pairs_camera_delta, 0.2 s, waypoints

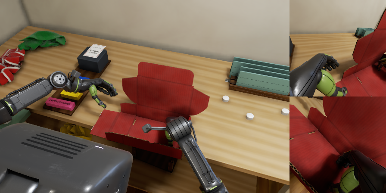R 100 163 966, 2 70 71, 5 -71 70, 59, tips 15 9 124, 21 83 125, 4 83 125, -12 85 121, -28 87 109. L -150 10 1023, 64 72 26, -46 64 -62, 64, tips 15 -7 124, 21 -86 125, 4 -86 125, -13 -87 121, -28 -89 109. Base. Camera 1618, -2 -71 -71

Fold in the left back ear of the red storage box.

R: position x=+0 y=+7 z=+5 rotation rx=-0.5 ry=+0.0 rz=+0.0 grip=+1 thumb thumb_x=+0 thumb_y=+0 thumb_z=+0 index index_x=+0 index_y=+1 index_z=+0 middle middle_x=+0 middle_y=+1 middle_z=+0 ring ring_x=+0 ring_y=+0 ring_z=+0 little little_x=+0 little_y=-1 little_z=+0 | L: position x=+17 y=+17 z=+8 rotation rx=+0.0 ry=+0.0 rz=+0.1 grip=-1 index index_x=+0 index_y=+0 index_z=+0 middle middle_x=+0 middle_y=+1 middle_z=+0 ring ring_x=+0 ring_y=+0 ring_z=+0 | base forward=+0 left=+0 turn_left=+0.0
